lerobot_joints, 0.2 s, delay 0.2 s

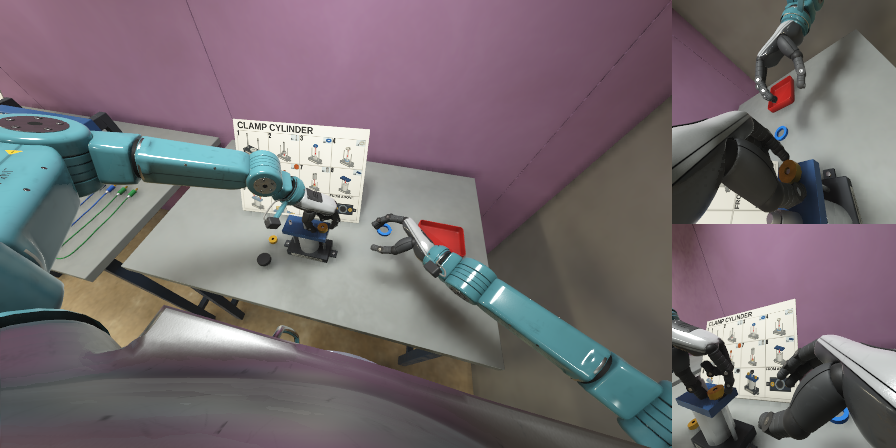R joints 28 39 -61 106 18 -12 85, 426 -7 155, 2 87 -50, 98 9 19, 46, tips 15 16 124, 21 77 125, 4 77 125. L joints 83 50 -107 109 75 -33 0, 425 137 142, 0 1 -100, -46 89 1, 20, tips 15 -23 124, 15 -71 125, 6 -44 72. Torso joints 438. Base. Head 14 54. Camera 102 18 635, 57 14 -81, 25 -97 0
{"right_j1.pos": 27.7, "right_j2.pos": 39.0, "right_j3.pos": -61.2, "right_j4.pos": 105.7, "right_j5.pos": 17.8, "right_j6.pos": -12.1, "right_j7.pos": 85.3, "right_grip.pos": 48, "right_thumb_x.pos": 15.3, "right_thumb_y.pos": 16.1, "right_thumb_z.pos": 124.3, "right_index_x.pos": 21.0, "right_index_y.pos": 77.4, "right_index_z.pos": 125.3, "right_middle_x.pos": 4.2, "right_middle_y.pos": 77.2, "right_middle_z.pos": 124.9, "left_j1.pos": 82.5, "left_j2.pos": 49.6, "left_j3.pos": -106.5, "left_j4.pos": 108.8, "left_j5.pos": 74.7, "left_j6.pos": -33.0, "left_j7.pos": 0.3, "left_grip.pos": 21, "left_thumb_x.pos": 15.1, "left_thumb_y.pos": -22.8, "left_thumb_z.pos": 124.0, "left_index_x.pos": 15.4, "left_index_y.pos": -71.4, "left_index_z.pos": 125.0, "left_middle_x.pos": 6.1, "left_middle_y.pos": -44.1, "left_middle_z.pos": 71.5, "t1.pos": 438.0, "forward.pos": 0.0, "left.pos": 0.0, "turn_left.pos": 0.0, "pan.pos": 14.3, "tilt.pos": 54.3}

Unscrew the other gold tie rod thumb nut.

{"right_j1.pos": 27.8, "right_j2.pos": 38.9, "right_j3.pos": -61.3, "right_j4.pos": 105.7, "right_j5.pos": 17.8, "right_j6.pos": -12.1, "right_j7.pos": 85.3, "right_grip.pos": 48, "right_thumb_x.pos": 15.3, "right_thumb_y.pos": 15.8, "right_thumb_z.pos": 124.4, "right_index_x.pos": 21.0, "right_index_y.pos": 77.7, "right_index_z.pos": 125.4, "right_middle_x.pos": 4.2, "right_middle_y.pos": 76.8, "right_middle_z.pos": 125.5, "left_j1.pos": 79.2, "left_j2.pos": 43.9, "left_j3.pos": -99.4, "left_j4.pos": 92.9, "left_j5.pos": 112.2, "left_j6.pos": -48.6, "left_j7.pos": -60.9, "left_grip.pos": 21, "left_thumb_x.pos": 14.9, "left_thumb_y.pos": -22.2, "left_thumb_z.pos": 124.1, "left_index_x.pos": 15.3, "left_index_y.pos": -71.3, "left_index_z.pos": 124.9, "left_middle_x.pos": 6.2, "left_middle_y.pos": -43.9, "left_middle_z.pos": 74.3, "t1.pos": 437.9, "forward.pos": 0.0, "left.pos": 0.0, "turn_left.pos": 0.0, "pan.pos": 14.3, "tilt.pos": 54.3}
